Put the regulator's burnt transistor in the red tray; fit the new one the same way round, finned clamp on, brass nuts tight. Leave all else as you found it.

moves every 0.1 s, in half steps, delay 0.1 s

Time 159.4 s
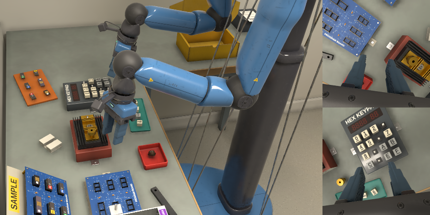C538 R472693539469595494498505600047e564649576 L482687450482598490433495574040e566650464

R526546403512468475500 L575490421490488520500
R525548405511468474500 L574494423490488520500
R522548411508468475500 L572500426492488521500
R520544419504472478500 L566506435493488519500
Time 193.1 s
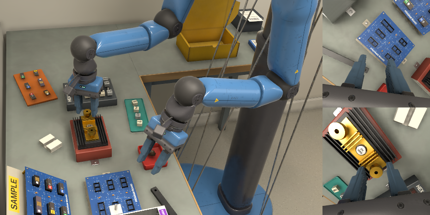C538 R457698491500600500402500521040e517642543 L505687426463590478425485564040e596649475

R511462559498500513500 L428508574512494484500
R515464583496500516508 L426508577513494482500
R518470598496500521500 L425506579513494482500
R520474604496500521507 L425508579513494482500
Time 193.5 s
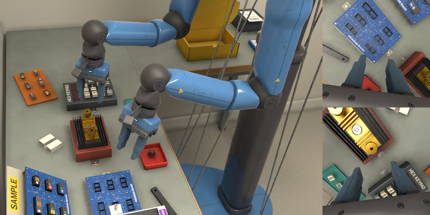C538 R459690503490600498403491521057e527647553 L490689441476596485420490559040e580651466

R521480606496500521500 L427512580513494482500
R521486606498500521507 L426514577513494482497
R520492608497500523500 L431518571513494482497
R519496605496500522507 L440522562512494484500
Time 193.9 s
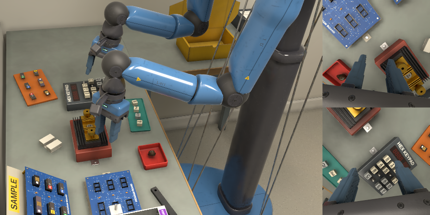C538 R463686526474597495405476521071e545651568 L473691459491599493416496554040e557648465

R520500599496500521500 L458526544509496491497
R518504589497500519500 L476528526504498496497
R513506564500500513500 L491524509503498499497
R508506538501500507500 L497518501
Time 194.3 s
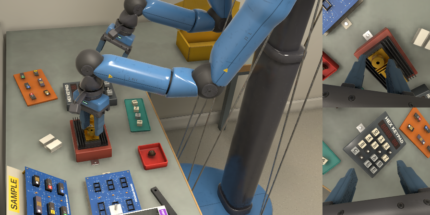C538 R467686548460591491410462522078e567649574 L464697469500600499414501552040e543644467

R504504515 L501510498500500500500
R500502504499502502503
hold
R500500500500500500500 L500500500
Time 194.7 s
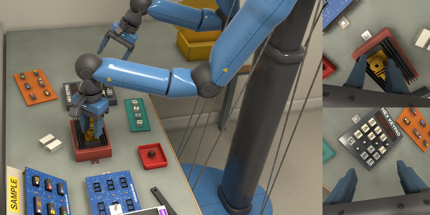C538 R468687553456590491412459522078e571647573 L463700469500600500414500551037e543644467

L500500500500500500475
hold
hold
hold
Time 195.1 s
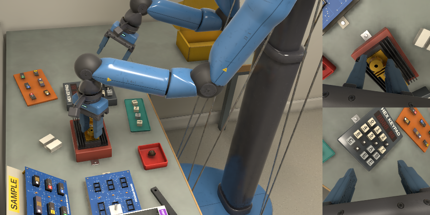C538 R468687553456589491412459522081e571647573 L463700469500600500414500551037e543644467

hold
hold
hold
hold
L500500500500544500500
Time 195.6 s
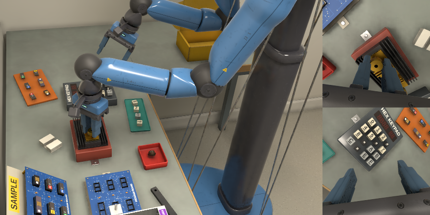C538 R468687553456590491412459522081e571647573 L463700469500600500414500551024e543644467

L500500500500590500500
L500500500500606500500
L502498501500598500516
L502498501500564500500
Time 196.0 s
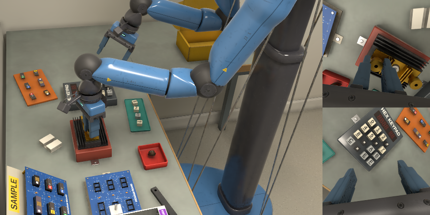C538 R468687553456590491412459522081e571647573 L463700469500600500451500587024e543644467

L500500500500526500500
hold
hold
L500498500
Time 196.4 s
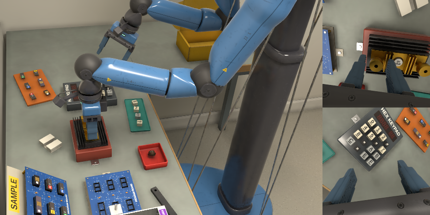C538 R468687553456590491412459522081e571647573 L463700469500600500477500597040e543644467

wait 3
L500494500
L504486497500498500503
L512474488498494504500
L523466476496490507509
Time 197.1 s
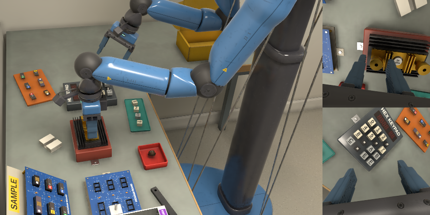C538 R468687553456590491412459522081e571647573 L463698469500600500477500597040e543644467

L542462456494482513500
L560462438492474516508
L570468430493470519500
L573476425492468521507
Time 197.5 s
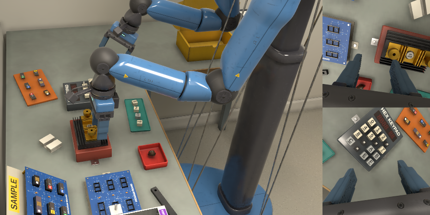C538 R468687553456590491412459522081e571647573 L472690460491600495464501593057e555648465

L575482421494468521500
L577486422494470521507
L577490422496470522500
L574496423496470522507
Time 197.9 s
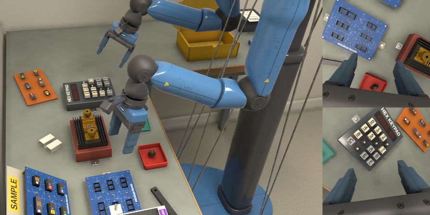C538 R468687553456590491412459522081e571647573 L488686443477596487443497582071e577651465

L572502426496472522500
L564506434498474521500
L546506452499482515500
L527506473498490508500
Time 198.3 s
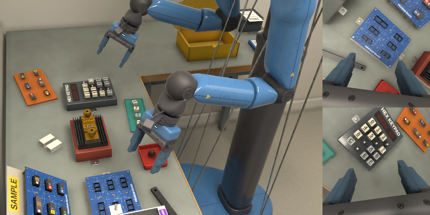C538 R468687553456589491412459522081e571647573 L504686427464591480428487568078e595649474

L511504487498494504500
L502502496499498502500
hold
hold
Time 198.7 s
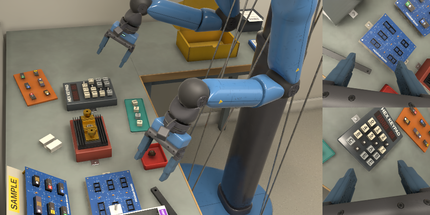C538 R468687553456590491412459522081e571647573 L508686423461589477425484565078e598648477

hold
hold
L500500500
hold
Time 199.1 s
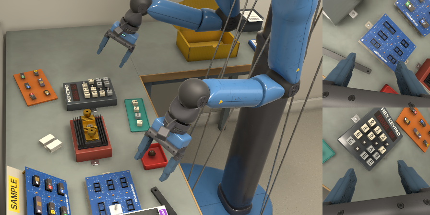C538 R468687553456590491412459522081e571647573 L508686423461589477426485565078e598648477

hold
hold
hold
hold
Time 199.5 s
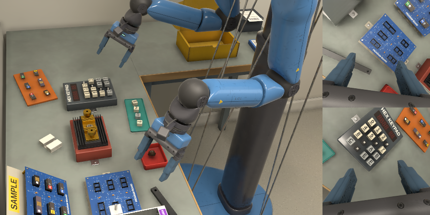C538 R468687553456590491412459522081e571647573 L508686423461589477426485565078e598648477

done
